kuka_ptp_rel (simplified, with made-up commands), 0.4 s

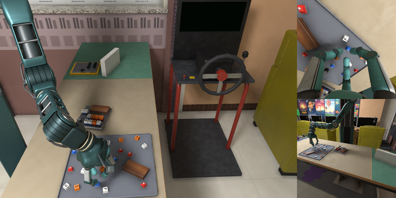R joints 97 31 65 38 -83 107, 87 -494 858, 0 0 -100, -91 42 0, 22, tips 0 -20 152, 17 10 152, -17 10 152. Torso joints 740. Base. Camera -61 -949 1495, 50 64 -58, 79 -62 1

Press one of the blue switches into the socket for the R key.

PTP_REL {A1 0.01, A2 0.10, A3 -1.32, A4 0.11, A5 0.96, A6 -0.78}
GRIP(22.7)
